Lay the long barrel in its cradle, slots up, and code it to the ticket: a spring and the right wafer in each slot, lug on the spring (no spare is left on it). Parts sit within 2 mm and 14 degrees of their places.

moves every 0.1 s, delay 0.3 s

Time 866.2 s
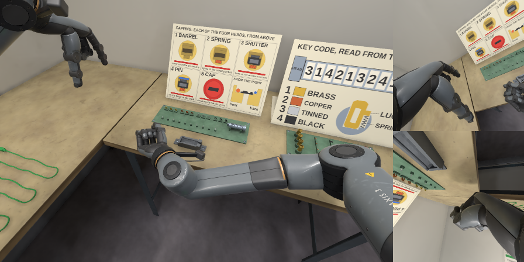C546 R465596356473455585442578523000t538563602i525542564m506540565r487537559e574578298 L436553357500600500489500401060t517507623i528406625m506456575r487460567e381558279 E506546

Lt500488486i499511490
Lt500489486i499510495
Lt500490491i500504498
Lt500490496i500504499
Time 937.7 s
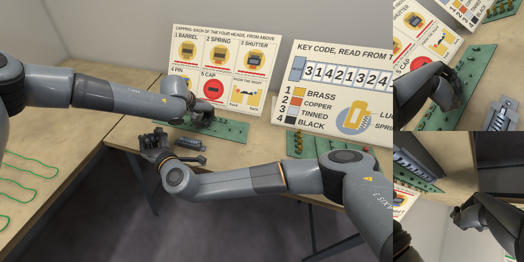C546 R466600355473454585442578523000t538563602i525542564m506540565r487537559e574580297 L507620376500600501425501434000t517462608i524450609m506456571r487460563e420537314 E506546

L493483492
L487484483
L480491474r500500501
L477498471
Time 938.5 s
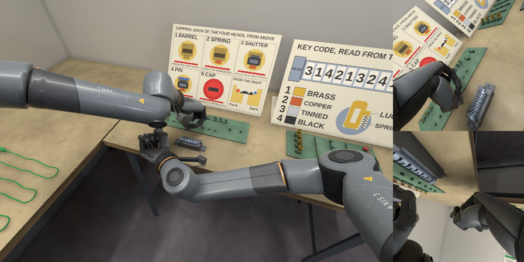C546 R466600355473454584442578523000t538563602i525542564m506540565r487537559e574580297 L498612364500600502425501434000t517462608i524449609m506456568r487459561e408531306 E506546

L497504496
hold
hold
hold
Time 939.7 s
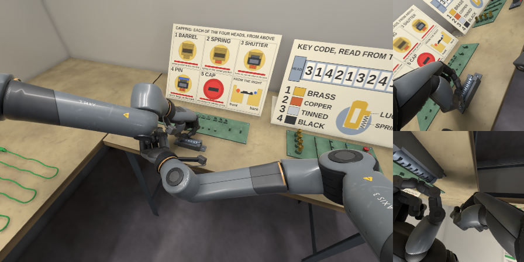C546 R466600355473454585442578523000t538563602i525542564m506540565r487537559e574580297 L493615358500600501425501434000t517462608i524450609m506456568r487459560e402531302 E506546

hold
hold
L500500499i500502499r500500501
Lt500499500i500501500r500500501
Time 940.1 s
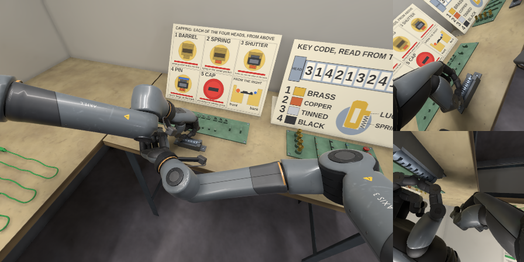C546 R466600355473454585442578523000t538563602i525542564m506540565r487537559e574580297 L493616358500600501425501434000t517462608i524450609m506456568r487459560e402532302 E506546

Lt500501500i500499500r500500499
Lt500503500i500495500m500500501r500500501
Lt500509501i501490500m500500504r500501503
Lt500507500i501490500m500500505r500501505
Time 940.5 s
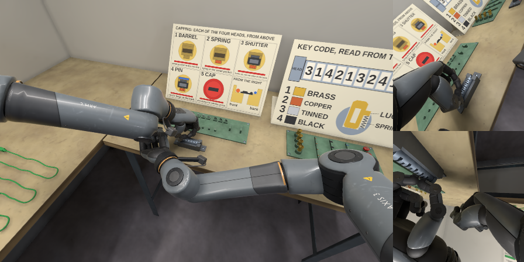C546 R466600355473454585442578523000t538563602i525542564m506540565r487537559e574580297 L493616358500600501425501434000t517462608i524449609m506456568r487459561e402532302 E506546

Lt500504499m500500504
Lm500500503r500500503
hold
L500497500
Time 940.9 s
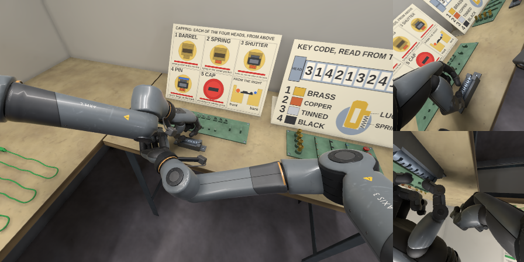C546 R466600355473454585442578523000t538563602i525542564m506540565r487537559e574580297 L493616358500600501425501434005t517469608i525439609m506456572r487460564e402532302 E506546

L502493501
L507491505
L513491511
L522495518
L529500523
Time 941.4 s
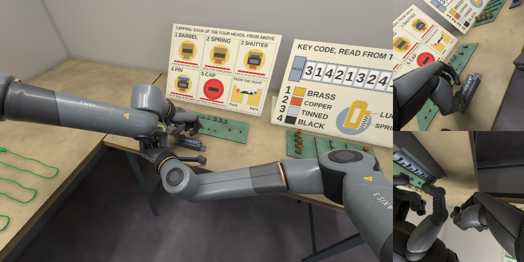C546 R466600355473454585442578523000t538563602i525542564m506540565r487537559e574580297 L493615358500600501425501434006t517469607i525438609m506456575r487460567e402531302 E506546

L531504525
L529506524
L523509519e527507514
L516512513
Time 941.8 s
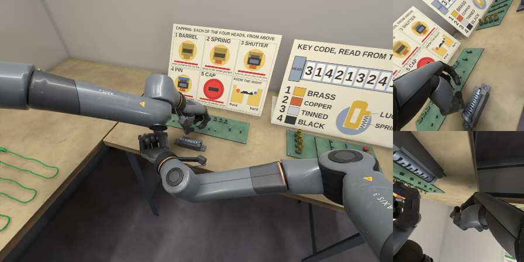C546 R466600355473454585442578523000t538563602i525542564m506540565r487537559e574580297 L502613365500600501425500434006t517469607i525438609m506456575r487460567e410531308 E506546

L508512507
L502511502
L500507500
L500503500
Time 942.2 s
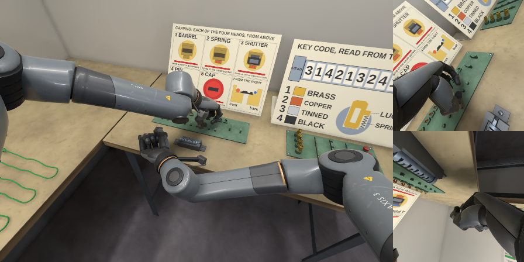C546 R466600355473454585441578523000t538563602i525542564m506540565r487537559e574580297 L512617373500600500425500434006t517469607i525438609m506456575r487460567e422534314 E506546

hold
L500500500
hold
hold
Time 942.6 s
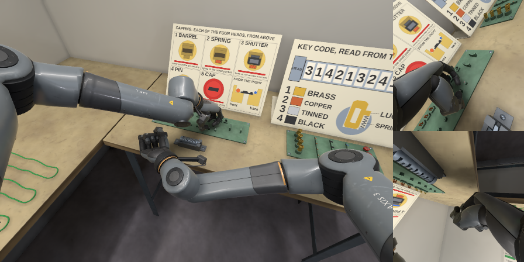C546 R466600355473454585442578523000t538563602i525542564m506540565r487537559e574580297 L513620374500600501425501434006t517469607i525438609m506456575r487460567e423537315 E506546

L500499500
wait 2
L499500500
hold
L500501500
hold
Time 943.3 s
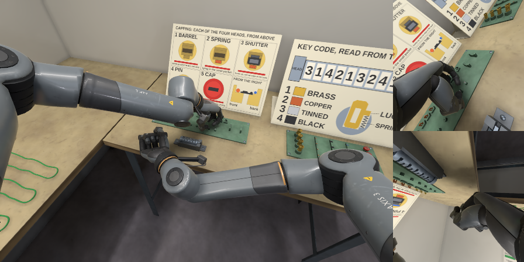C546 R466600355473454585442578523000t538563602i525542564m506540565r487537559e574580297 L513620374500600501425501434006t517469607i525438609m506456575r487460567e423537315 E506546

hold
Lt500496500i500503500
Lt500494500i499505500
hold
Li499505500
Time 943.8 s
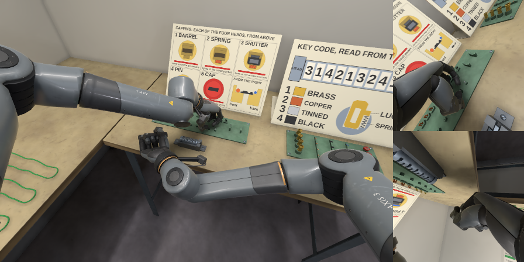C546 R466600355473454585442578523000t538563602i525542564m506540565r487537559e574580297 L513620374500600501425501434006t517469607i525438609m506456575r487460567e423537315 E506546

Lt500498500i499505500
Lt500498500i499505500
Lt500497500i500505500
Lt500496500
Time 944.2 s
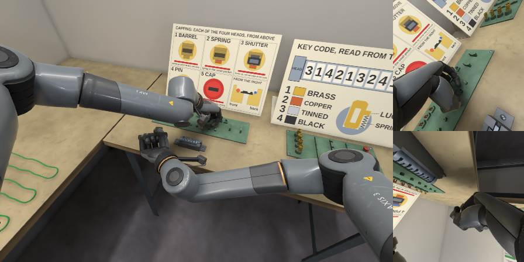C546 R466600355473454585442578523000t538563602i525542564m506540565r487537559e574580297 L513620374500600501425501434000t517464607i525443609m506456575r487460567e423537315 E506546

Lt500496500
Lt501499499i500502498
Lt501497498i500504497m500500497r500500498
Lr500500497
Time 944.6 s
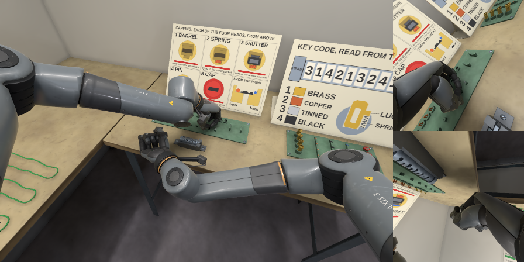C546 R466600355473454585442578523000t538563602i525542564m506540565r487537559e574580297 L513620374500600501425501434000t517461608i524449610m506456575r487460567e423537315 E506546

L500499499i500504497m500500497
L500497499m500500497r500500497
L500495500m500500497r500500497
L500491500i500504498m500500497r500500497
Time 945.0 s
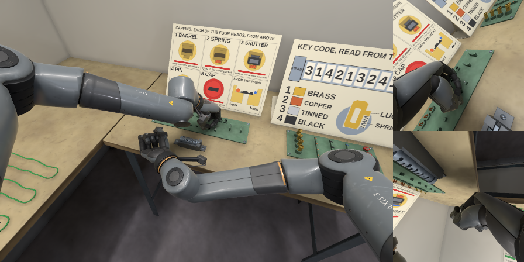C546 R466600355473454585442578523000t538563602i525542564m506540565r487537559e574580297 L513620374500600501425501434000t517461608i524449609m506456572r487460565e423537315 E506546

L498487498m500500497r500500497
L491482492m500500497r500499498
L483481485
L473487477e471486483
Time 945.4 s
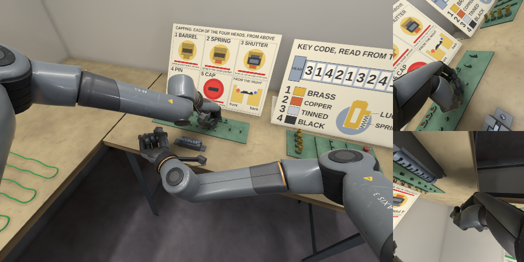C546 R466600355473454585442578523000t538563602i525542564m506540565r487537559e574580297 L513618374500600501425501434000t517461608i524449609m506456569r487460561e423535314 E506546

L466496471
L467500472
L471502476
L478503481
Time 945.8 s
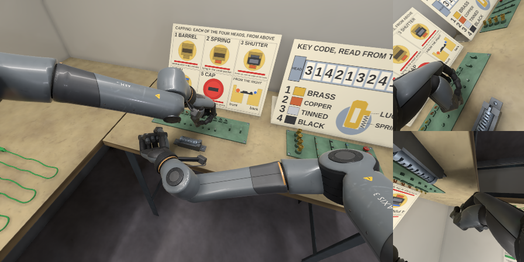C546 R466600355473454584441578523000t538563602i525542564m506540565r487537559e574580297 L506611368500600501425501434000t517461608i524449609m506456566r487459559e414530310 E506546

L485505487
L493504493
L498502498
L500501500
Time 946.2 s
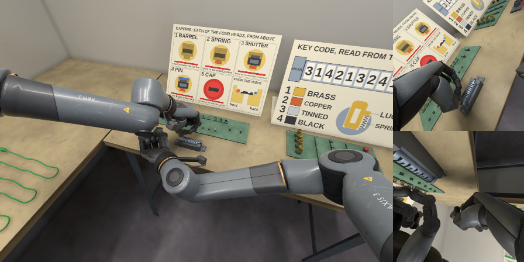C546 R466600355473454584442578523000t538563602i525542564m506540565r487537559e574580297 L493612358500600502425501434000t517461608i524449609m506456566r487459559e401530301 E506546

hold
hold
hold
L500504500
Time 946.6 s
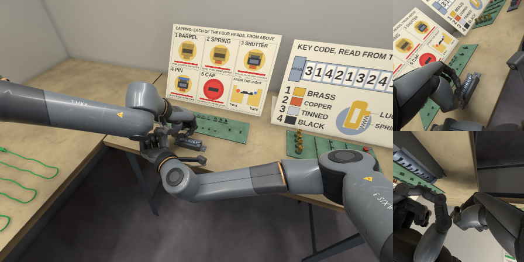C546 R466600355473454585442578523000t538563602i525542564m506540565r487537559e574580297 L491613356500600501425501434000t517461608i524449609m506456566r487459559e399530299 E506546

L500508500
L500507500
L500505500
L500503500
L500502500
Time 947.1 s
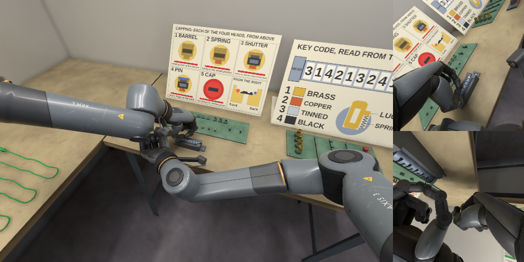C546 R466600355473454585442578523000t538563602i525542564m506540565r487537559e574580297 L491614356500600501425501434000t517461608i524449609m506456566r487459559e399531300 E506546

hold
hold
hold
Lt501498499i500502499
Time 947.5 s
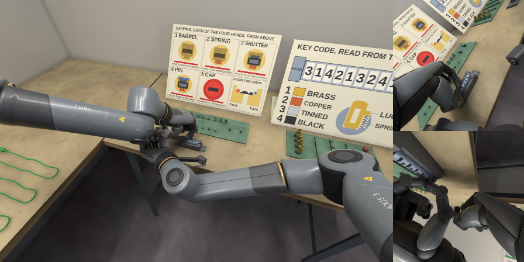C546 R466600355473454585442578523000t538563602i525542564m506540565r487537559e574580297 L491616356500600501425501434000t517461608i524449609m506456566r487459559e399532300 E506546

Lt500501500i500501500
Li500499500
Lt500504500i501494500m500500502r500500502
Lt500509500i501489499m500500505r500501504
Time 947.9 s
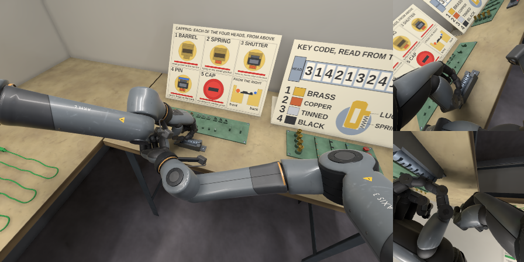C546 R466600355473454585442578523000t538563602i525542564m506540565r487537559e574580297 L491616356500600501425501434000t517461608i524449609m506456566r487459559e399532300 E506546

Lt500506500i501491500m500500506r500501505
Lm500500506r500501505
hold
L500498500r500500502
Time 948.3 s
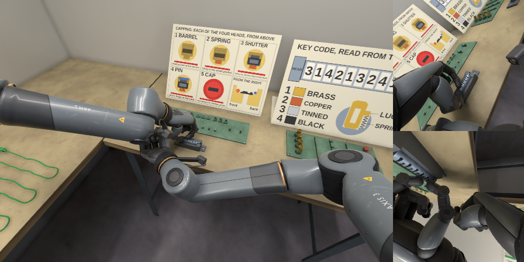C546 R466600355473454585442578523000t538563602i525542564m506540565r487537559e574580297 L491616356500600501425501434000t517466608i525444609m506456568r487459561e399532300 E506546

L501495500m500500501
L506492503m500500501
L514490508
L525493515e522495516
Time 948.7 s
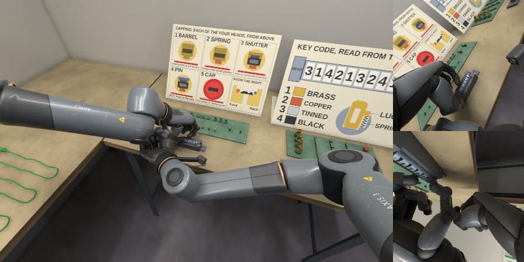C546 R466600355473454585442578523000t538563602i525542564m506540565r487537559e574580297 L491616356500600501425501434005t517469608i525439609m506456574r487460566e399532300 E506546

L535499520e532499523
L540503524e538503525
L541503524
L536506521
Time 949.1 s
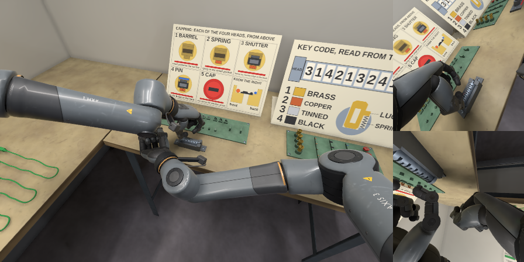C546 R466600355473454585442578523000t538563602i525542564m506540565r487537559e574580297 L497612360500600501425501434006t517469608i525439609m506456575r487460566e405530304 E506546

L528511516
L517513510
L507513505
L502510502
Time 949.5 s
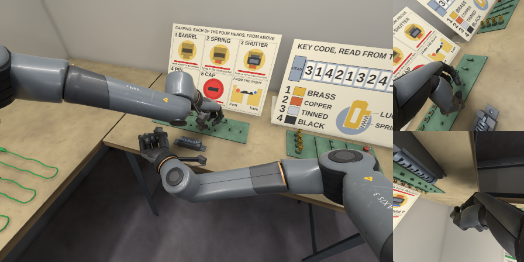C546 R466600355473454585441578523000t538563602i525542564m506540565r487537559e574580297 L514614369500600500425500434006t517469608i525439609m506456575r487460566e421532313 E506546

L500505500
L500501500
hold
hold
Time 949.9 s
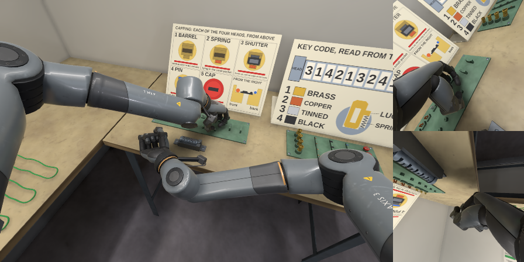C546 R466600355473454585442578523000t538563602i525542564m506540565r487537559e574580297 L519620372500600500425500434006t517469608i525439609m506456575r487460566e427537316 E506546

Lt500495500i499505500
hold
L500500499i499505500
Lt500497500i499505500
Lt500497500i499505500
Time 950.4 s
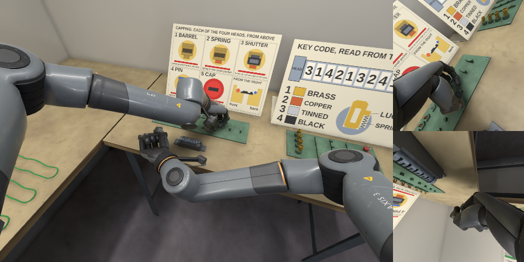C546 R466600355473454585442578523000t538563602i525542564m506540565r487537559e574580297 L519620372500600501425501434002t517467608i525441609m506456575r487460566e427537316 E506546

Lt500497500i499505500
Lt501496500
Lt500495499
L500500500t501498498i500503498
